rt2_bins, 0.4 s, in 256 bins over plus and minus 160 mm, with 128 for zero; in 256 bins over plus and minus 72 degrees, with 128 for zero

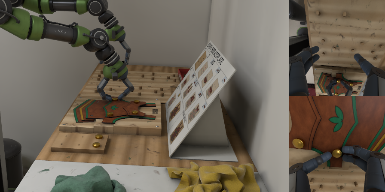R 432 -65 9, 0 0 -100, -99 -11 0, 23, tips 0 -21 129, 12 20 131, -12 20 131. L 419 166 103, -1 -1 -100, 100 -8 -1, 89, tips 0 53 145, 12 -52 147, -12 -53 146. Base. Camera 465 -1261 453, 6 94 -33, 100 -5 4

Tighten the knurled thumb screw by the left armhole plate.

0 128 127 129 128 127 127 226 128 132 128 128 124 128 128 125 128 128 128 128 128 128 128 75 128 128 128 128 128 128 128 128 128 128 128 128
